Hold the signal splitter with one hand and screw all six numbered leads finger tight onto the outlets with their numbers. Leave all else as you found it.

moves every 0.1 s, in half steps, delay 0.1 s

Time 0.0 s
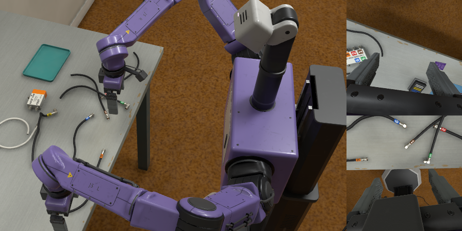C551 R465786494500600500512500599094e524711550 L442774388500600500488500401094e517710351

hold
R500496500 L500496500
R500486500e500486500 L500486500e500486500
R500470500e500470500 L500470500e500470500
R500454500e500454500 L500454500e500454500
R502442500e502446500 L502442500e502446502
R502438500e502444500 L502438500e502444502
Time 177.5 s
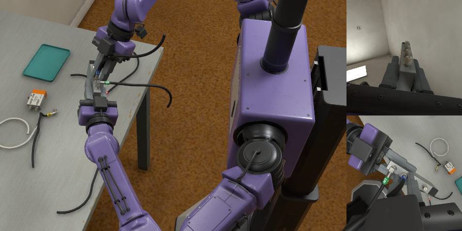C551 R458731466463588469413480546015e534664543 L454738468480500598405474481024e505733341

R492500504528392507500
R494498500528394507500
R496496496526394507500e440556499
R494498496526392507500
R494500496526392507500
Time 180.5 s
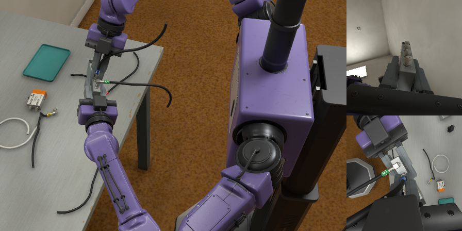C551 R457731466472589465404476516010e528670547 L453738469481500598405474481024e505733342

R504500500490538498500
R504500500490542496500
R504500500490542496500e523474483
R504498500490542496500
R504498500490542496500
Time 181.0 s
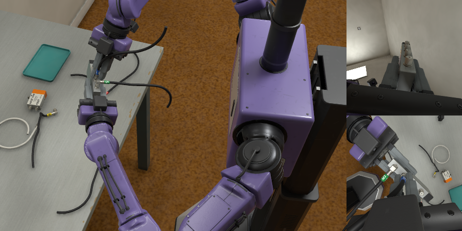C551 R457731466463587468413480545010e533665544 L454738469481500598405474481024e505733342

R504500500488542497500
R506500500490542496500
R506498500490540498500
R504498500494528498500
hold
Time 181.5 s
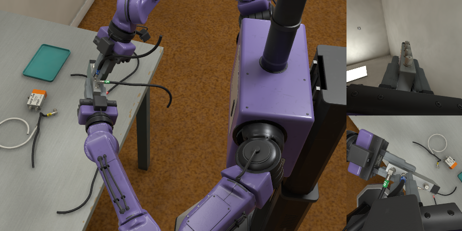C551 R458731466456586474431486571010e538659537 L454738469481500598405474481024e505733342

hold
hold
R500500502510464502510
R498498502518426503505
R496498504524400505500
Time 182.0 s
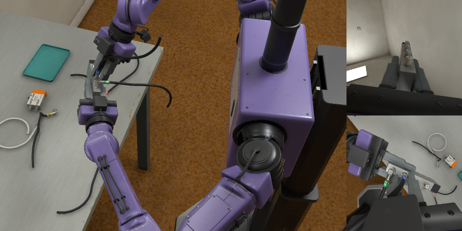C551 R458731466458586473426484565020e539658537 L454738469480500598405474481024e505733341

R492500506526394507500e433580561
R492500504528394507500
R494498500528394507500
R494496496528392507500
R494498496526392507500
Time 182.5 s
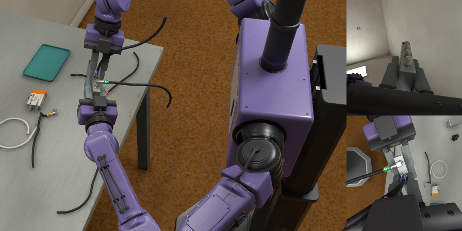C551 R456730467482592466405474480015e523675547 L453738469480500598405474481024e505733341

R494500496526392507500
R494500496526394507500e450534458
R496498494528394507500
R498498494526400507500
R500498494518430505500
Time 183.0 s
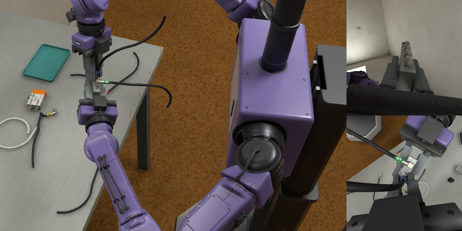C551 R455730466499597477446481418015e514681540 L453738469480500598405474481024e505733341

R500500498510464502500
hold
R502500502500498500500
hold
hold
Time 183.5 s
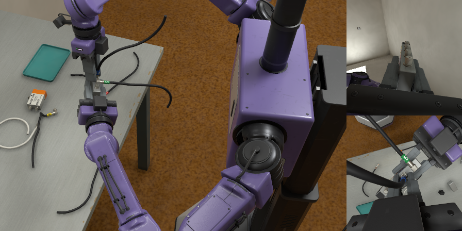C551 R455730465503599484467486407015e511683535 L453738469481500598405474481024e505733341

R500498500496516500485
R500498500492532500500
R502498502490544498500e513496525
R502500504488546499500
R502500504488546497500
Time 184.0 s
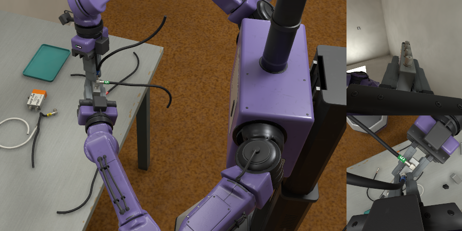C551 R455730465499598478447481417011e513682539 L453738469481500598405474481024e505733341

R502500502488544497500
R502500502488546497500
R504500502488546497500
R504500502488546497500
R504500502488546499500
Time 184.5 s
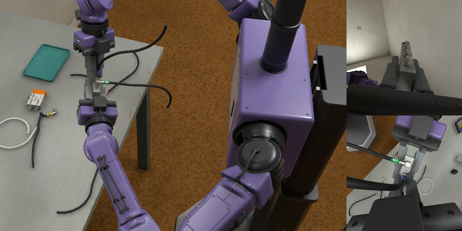C551 R455730466493595471424476440011e516680543 L453738469481500598405474482024e505733341

R504500502488546497500
R504500502488546497500
R502500502488546497500e521488515
R504500502488544497500
R504500500490536498500
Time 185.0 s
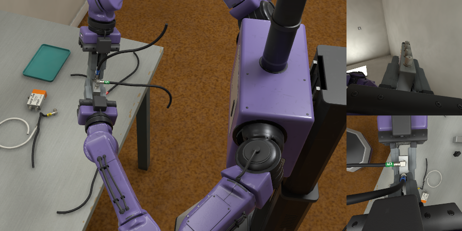C551 R456730466484593466408474471012e521677547 L453738469481500598405474482024e505733342

R502500500494526498500
R502500500496518498500
R502500500496516498500
R502500500496516498500
R502500502496516498500
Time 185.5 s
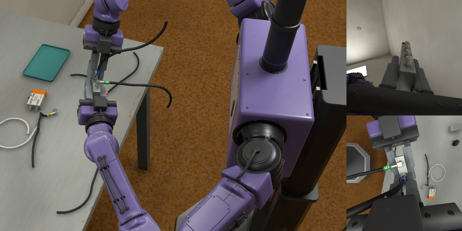C551 R456730466479591465404474490012e524675548 L453738469481500598405474481024e505733341

R502500500494524498500
R504500500492534498500
R504500500490542498500
R506500500488546497500e524476495
R506500500488546497500
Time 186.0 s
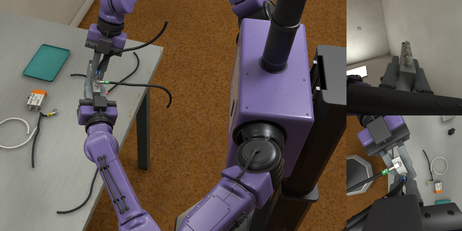C551 R457730466472589465404475514011e527671547 L453738469481500598405474481024e505733341

R504502500488544497500
R504502498488544497500
R504502498488546497500
R504500498488546497500
R504500498488544497500
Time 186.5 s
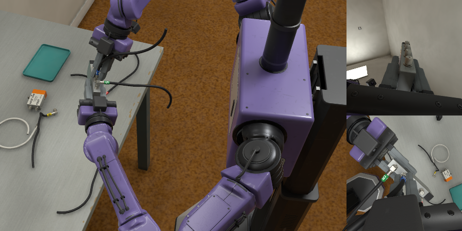C551 R457731466462587469415480548011e533665544 L454738469481500598405474482024e505733341

R504500498490536496500
R502500500494526498500
R502500500496520498500
R502500500496516498500e508492490
R502500500496516498500
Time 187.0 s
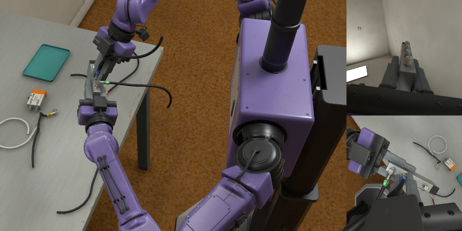C551 R458731466456586473428485568012e538659538 L454738469481500598405474482024e505733341

R502500498496514498500
hold
R502500500498506500500
hold
hold
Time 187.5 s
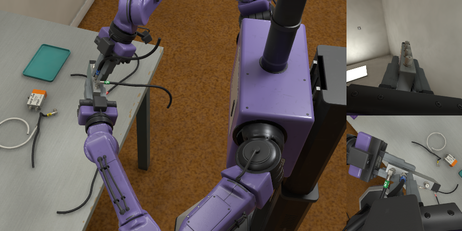C551 R458731466455585474433487573012e539658536 L454738469481500598405474481024e505733341

hold
R500500500510464502510
R498500500520428503504
R494498504526402505500
R492500506528394507500
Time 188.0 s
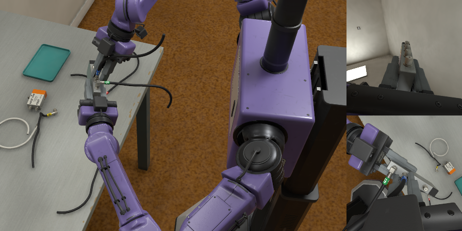C551 R458731465461587470417481553016e536661541 L454738468480499598405474481024e505733341

R492498504528392507500e436572537
R494498500528392507500e437566515
R494498496528394507500
R494498496528394507500
R494498496528394507500
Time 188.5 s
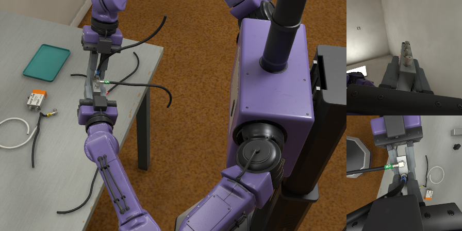C551 R456730466484593467408474472016e522676548 L453738469480500598405474481024e505733341

R494498496528394507500
R496500494528392507500e454530450
R498500494526398505500
R498500496518430503500
hold
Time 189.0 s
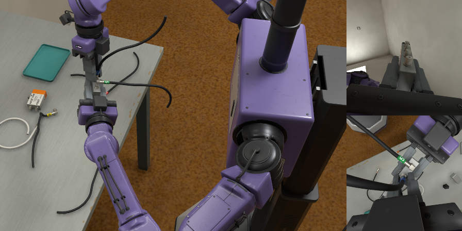C551 R455730465501598481458483411016e512683538 L453738469480500598405474481024e505733341

R500498500502490502500
hold
R502500500
hold
R502500500500502500484
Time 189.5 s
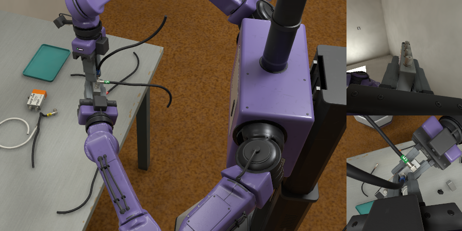C551 R455730465502599483467485407016e511683535 L453738469481500598405474481024e505733341

R502500502498514498500
R502500504494530496500
R502500504490542496500
R502498504488544497500
R502498504490536498500
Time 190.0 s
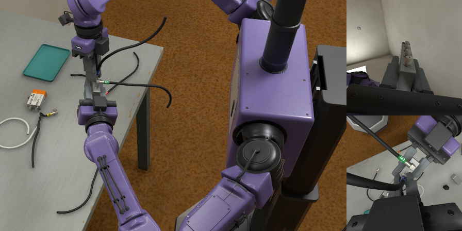C551 R455730465500598479451482415011e512682537 L453738469481500598405474481024e505733341

R502500502492526498500
R502500502496518500500
R502500500496516500500
R500500502496516498500
R500500502496516498500
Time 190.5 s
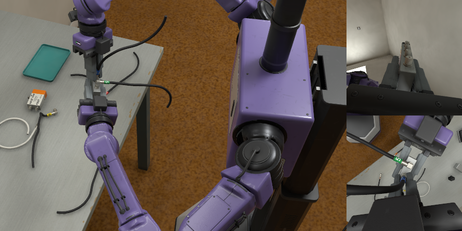C551 R455730466496597474436478427011e515681541 L453738469480500598405474481024e505733341

R502500502494524498500e507500514
R502500502492532498500
R504500502490542498500
R504500502488544497500
R502500500500496500500 L502500500500500500500
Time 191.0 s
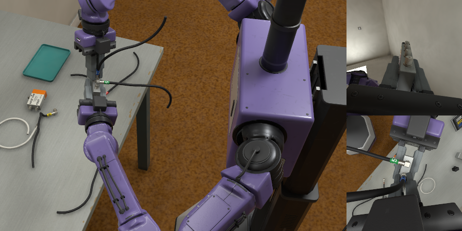C551 R455730466492595470421475444011e517680544 L453738469481500598405474482024e505733342

hold
R498500498
L498500498
hold
hold
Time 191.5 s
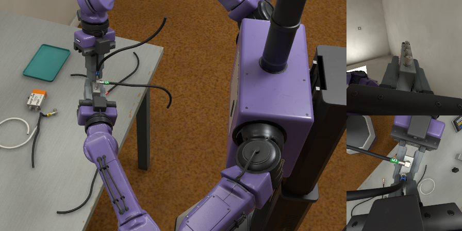C551 R455731466493595471424476440010e516680544 L453738469481500598405474482024e505733341

hold
hold
R500498500498510500500
R502496502496518500500
R502496502496518500500
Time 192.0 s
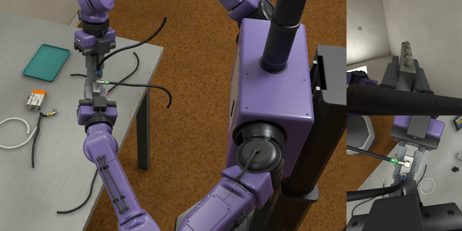C551 R455730466492595470422476442010e517680544 L453738469482500598405474482024e505733341

hold
hold
hold
hold
L500500500
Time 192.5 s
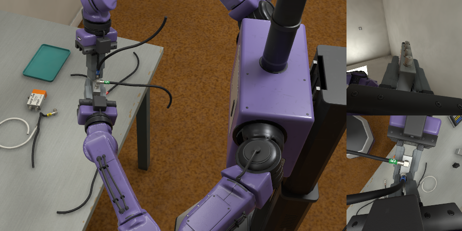C551 R455730466491595470419475447011e518679545 L454738469482500598405474483024e504732342

R502496502
R502494502
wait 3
R500496500500500500510
R500496502500500500505
hold
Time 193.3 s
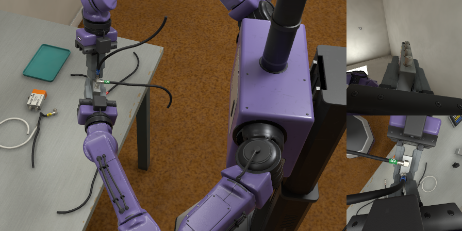C551 R456730466491595470419475447015e518679545 L454738469482500598405474482024e504732342

R502500500
hold
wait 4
R500502500
hold
hold
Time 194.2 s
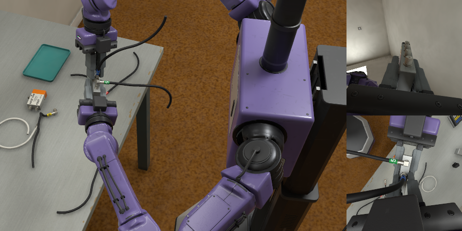C551 R456730466491595470419475447016e518679544 L454738469481500598405474482024e505733342

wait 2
R502498502498500498500
R502496502496500496500
R502492504494500496500
R502484506494500496500
R500476510494500496500
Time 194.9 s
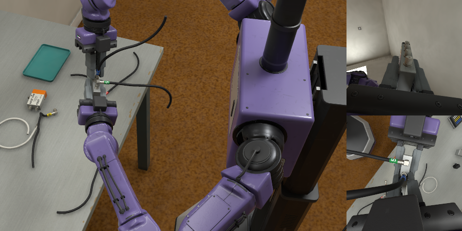C551 R456729467492594468419475447016e518680546 L453738469481500598405474482024e505733342

R495466522498500498500
R490460538502502502500
R483462557506508502500e515494513
R479470569510516502500e517494515
R485490571510528496500 L500498500500500498500
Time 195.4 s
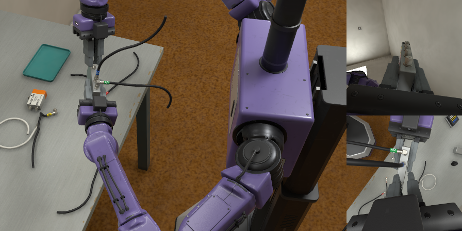C551 R454723473492594467418475449016e520678547 L454738469481500598405474482024e505733342

R493506564508540492500 L500498500502500494500
R504522556503548486500 L500498494503500482500
R510528550501554484500 L500500490507500468500
R512532548499556484500 L499498484510498450500
R512532548499558484500 L499498482513498435500
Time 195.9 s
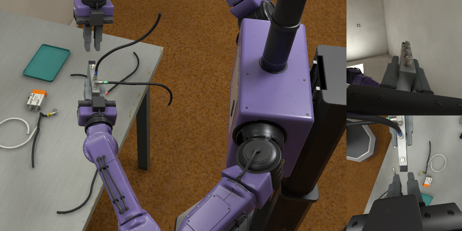C551 R453724486490596474405483474016e525677552 L453738468481500598403483481024e505732341

R512534546499556484500 L499498480515500427500
R512534542499556484500e517496515 L499500478515500425500
R509540532501556484500e510496508 L497498478515500425500
R507546522501558484500 L497498478515500423500
R504552510501558484500 L497498478515502423500
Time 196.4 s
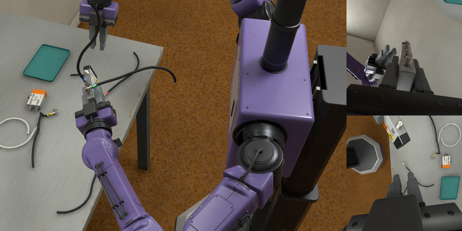C551 R455732496491597478402495517016e529675555 L453738464480500598409536482024e507728338

R502556504501558486500 L499498478515502423500
R502556500501556488500 L497500478515500423500
R502558500501556488500 L497500478515500423500
R502556500499558488500 L497498478515500423500
R502556500499558488500e487496481 L497498478515500425500
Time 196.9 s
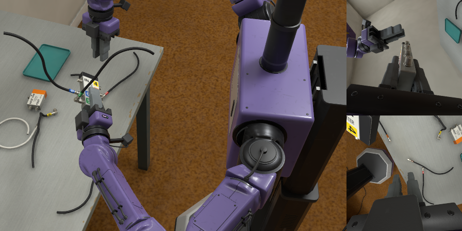C551 R455744497493598482418505558016e528673552 L452738459481500598445583489024e509723336

R502556500501558488500e487496479 L497498478515500425500
R502558500501558488500 L499498478515500423500
R502558502502558490500 L499498478515500423500
R502558502502558490500 L499498478515500423500
R500556504502558492500 L497498480515500423500
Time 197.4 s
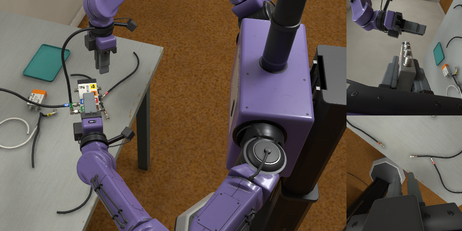C551 R456757497495599486452510587016e525672546 L452738454481500598500600500024e511718334

R500556504502558492500 L497498480515500423500
R498556506504558492500 L497500478515500423500
R498556508504558492500e479504467 L497500478517500425500
R498556508504558492500 L497498478517500425500
R498556508502558492500 L497498478515500425500
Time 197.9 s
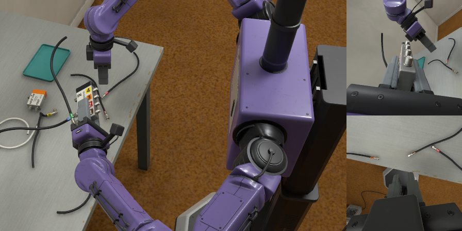C551 R455770498496599490500510600016e520672537 L451738449481500598560579512024e514714333

R498556508502558494500 L497498480513500427500
R498556508504558494500 L497500482513500431500
R498558508504558494500 L499498486510500448500
R498556508504558496500 L500500490506500464500
R498556508504558496500 L500498494503500482500
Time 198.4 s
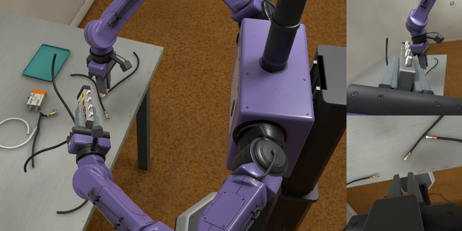C551 R455782500498600493539507592016e516674530 L451738445481500598589542517024e515712332

R498556506504560496500
R500556506504560496500
R500556504506558496500
R502554502506556498500e478528463
R500550500504552498500
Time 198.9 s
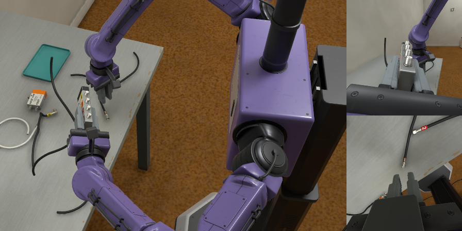C551 R455795501500600497576502565016e510679520 L450738444481500598592534518024e516711332

R502542500504542500500
R502528500502530500500
R500514502
R500506500
hold
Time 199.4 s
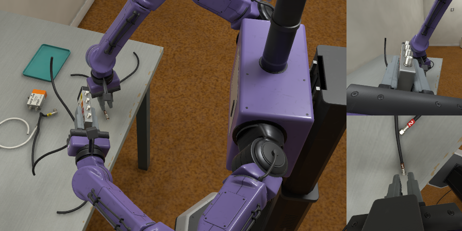C551 R455803501500600499592500540016e507683515 L450738444481500598592534518024e516711332

R502500500500500500500
hold
R502502500
R500516500
R498534500500502500500
R498550500
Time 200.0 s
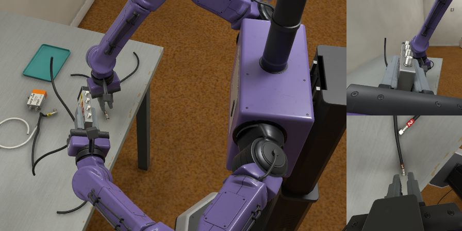C551 R455804501500600499592500540016e507684515 L451738444481500598592534518024e516711332

R496558500
R498550500
R500536500
R502518500
hold
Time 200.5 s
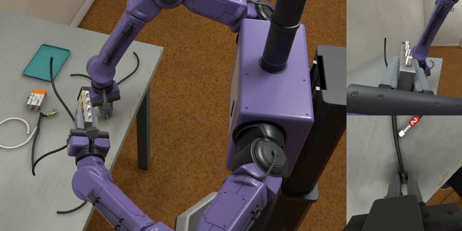C551 R454814501500600499592500539016e503692513 L450738444481500598592534518024e516711332

hold
R500500500
hold
R500500500502500500484
hold
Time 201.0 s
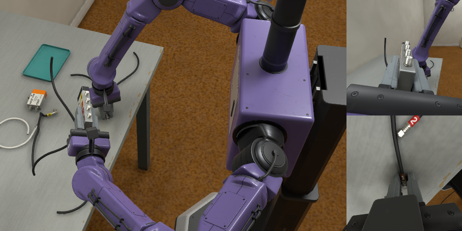C551 R454815501500600500592500539014e503693513 L451738444481500598592534518024e516711332

hold
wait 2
R500498500
R500494500
R500482500
R500466500
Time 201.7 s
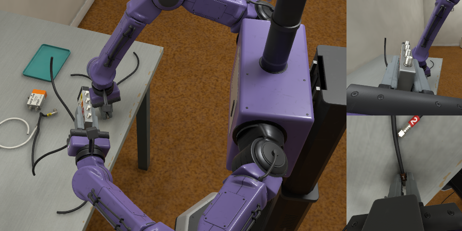C551 R454815501500600500592500539012e503692513 L450738444481500598592534518024e516711332

R502440500
R502414500
R500390500
R500372500e549424518
R500358500
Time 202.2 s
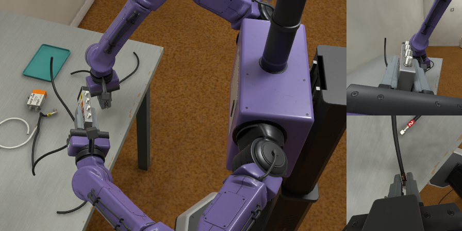C551 R454798501500600500592500539012e508682513 L450738444481500598592534518024e516711332

R500350500
R502346500
R502342498
R502344498500496498500
R500350498500488498500e555458518
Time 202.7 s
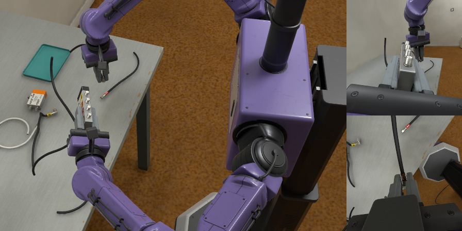C551 R454765501500600500592500539012e522666516 L450738444481500598592534518024e516711332

R500370500500466498500e541472528
R500394500502442498500e528484535
R500422500502414498500
R498440500504394498500
R498452500504384498500
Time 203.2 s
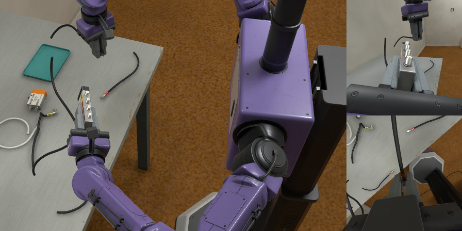C551 R454741500500600501570499571012e530660522 L451738444481500598592534518024e516711332

R500454500504382498500
R502460498504382498500e494516546 L502498502500500502500
R504464494504382498500e492518544 L502498506500500508500
R507474484504380496500e488520539 L505498518497500524500
R511484475504380496500e485520531 L505500530494500540500
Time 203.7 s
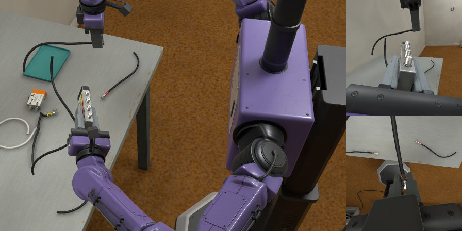C551 R454732500500600504488496599012e530662532 L451738445481500598591537518024e516711332

R515492467504380494500e483522525 L506500542490500556500
R516498463506382494500e481524521 L506500550487500569500
R518502461506382494500 L508498554485500577500
R518502459506380494500 L508498556485500579500
R518502459504380492500 L508498556485500579500
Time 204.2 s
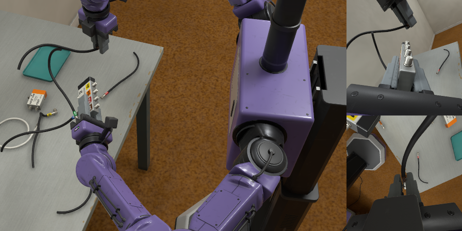C551 R458730492499600507414495551012e526667538 L452738454481500598565575513024e511714335

R518500459506380490500e472530511 L508498556487500579500
R518502461506382490500e470532509 L508498552487500577500
R516502461506382490500e470534505 L508500550487498571500
R516502461506382490500e470532501 L506498538488498557500
R518500459505382488500e470532497 L505498528492500540500
